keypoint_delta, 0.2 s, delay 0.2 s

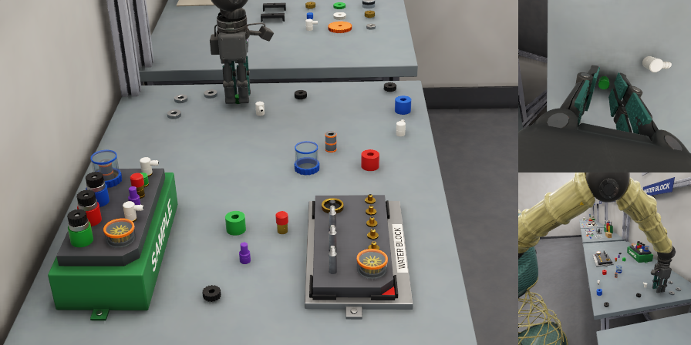R -91 797 1653, 0 100 0, -7 0 -100, 29. Camera 1684, -3 52 85, 100 5 0

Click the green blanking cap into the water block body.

R500505500499500481502500520
